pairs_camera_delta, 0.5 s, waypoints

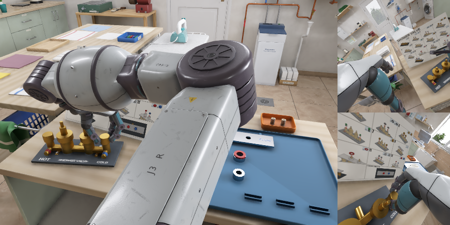R -205 77 799, 1 86 52, 90 -23 36, 22, tips 21 37 153, 34 79 155, 9 79 154. L -560 -127 677, 1 86 51, -22 50 -84, 119, tips 21 14 152, 30 -130 154, 6 -130 154. Camera 547, -1 -86 -51

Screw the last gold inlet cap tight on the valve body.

R: position x=+0 y=+0 z=+0 rotation rx=-0.1 ry=-6.4 rz=-3.8 grip=+6 thumb thumb_x=+0 thumb_y=-4 thumb_z=+0 index index_x=+0 index_y=+4 index_z=+0 middle middle_x=+0 middle_y=+3 middle_z=+0 | L: position x=+0 y=+0 z=+0
